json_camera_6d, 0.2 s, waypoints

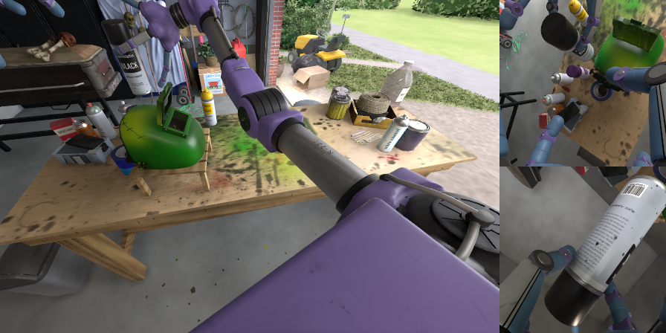R -392 -390 596, -93 31 19, 9 70 -71, 60, tips 0 -28 186, 140 0 161, 2 52 188, -141 0 160. L -464 -343 398, 16 17 97, 96 20 -19, 92, tips 0 56 179, 146 0 157, 0 -56 179, -143 0 160. Camera 630, 0 -69 -72
{"right": {"position": [-0.392, -0.390, 0.596], "rotation": [0.356, 0.639, 0.682, 0.090, 0.703, -0.705], "gripper": 0.060, "thumb": [0.000, -0.028, 0.186], "index": [0.140, 0.000, 0.161], "middle": [0.002, 0.052, 0.188], "ring": [-0.141, 0.000, 0.160]}, "left": {"position": [-0.464, -0.343, 0.398], "rotation": [0.224, -0.966, 0.131, 0.961, 0.197, -0.192], "gripper": 0.092, "thumb": [0.000, 0.056, 0.179], "index": [0.146, 0.000, 0.157], "middle": [0.000, -0.056, 0.179], "ring": [-0.143, 0.000, 0.160]}}

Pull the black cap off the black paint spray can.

{"right": {"position": [-0.405, -0.358, 0.554], "rotation": [0.354, 0.625, 0.696, 0.210, 0.671, -0.711], "gripper": 0.045, "thumb": [0.000, -0.016, 0.182], "index": [0.140, 0.000, 0.161], "middle": [-0.001, 0.033, 0.184], "ring": [-0.141, 0.000, 0.160]}, "left": {"position": [-0.464, -0.342, 0.398], "rotation": [0.224, -0.966, 0.131, 0.962, 0.197, -0.191], "gripper": 0.092, "thumb": [0.000, 0.056, 0.179], "index": [0.146, 0.000, 0.157], "middle": [0.000, -0.056, 0.178], "ring": [-0.146, 0.000, 0.157]}}
